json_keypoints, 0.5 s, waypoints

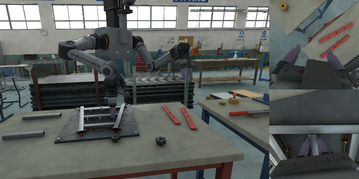R 423 -415 17, 0 -1 -100, 77 -64 0, 24. L 658 76 208, 24 -7 -97, -1 -100 7, 94. Base. Camera 1127 -973 409, -66 71 -25, 73 68 -2
{"right": {"points": [423.1, -414.0, 136.7, 405.9, -400.4, 16.6, 440.2, -428.8, 16.8]}, "left": {"points": [629.7, 84.8, 324.3, 657.5, 19.5, 212.0, 658.4, 133.2, 204.0]}, "base": [0.0, 0.0, 0.000]}

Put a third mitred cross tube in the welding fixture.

{"right": {"points": [423.2, -414.3, 134.7, 401.1, -396.1, 14.7, 445.1, -433.1, 14.7]}, "left": {"points": [631.7, 84.1, 324.8, 657.9, 19.3, 211.9, 658.7, 133.0, 204.3]}, "base": [0.1, 0.0, 0.000]}
